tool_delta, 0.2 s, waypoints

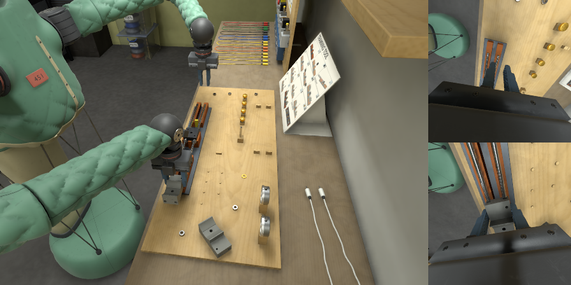R -138 651 542, 0 100 0, 99 0 -15, 46. L -54 556 987, 0 100 0, 99 0 -14, 18. Base. Camera 720, -2 67 74, 100 3 0

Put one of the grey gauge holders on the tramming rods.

R503500500500500500487 L500500500500500500501 B500500500
